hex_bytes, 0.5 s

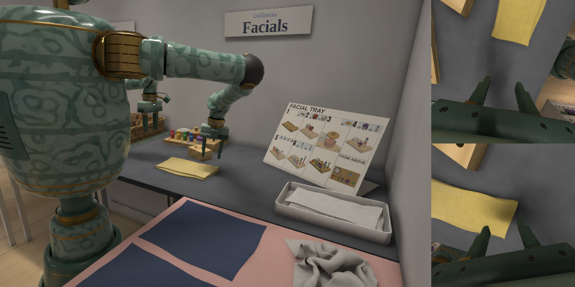R -15 367 981, -14 99 -4, 99 14 -2, 54. L -292 293 1125, -3 100 -5, -49 -6 -87, 49. Base. Camera 448, 0 31 95, 100 -1 0

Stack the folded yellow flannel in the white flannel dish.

7607DD8DE7A38C2C358244F59D371C8B180E7FB8CF800800800
